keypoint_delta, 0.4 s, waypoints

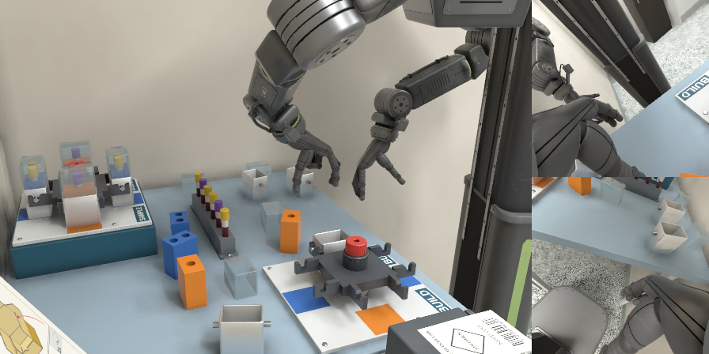R 271 449 1083, 38 90 -22, -92 39 0, 81, tips 13 -10 103, 18 89 104, 3 90 105, -11 90 102, -24 88 86. L 97 366 908, 1 100 0, -90 0 -43, 72, tips 13 3 105, 20 -81 105, 5 -82 105, -8 -33 54, -18 -32 48. Base. Camera 1287, 0 36 93, 100 0 0

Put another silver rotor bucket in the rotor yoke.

R500500500t500500500 L486503672506499495490500506i500500500r500499501l500500501 B500500500
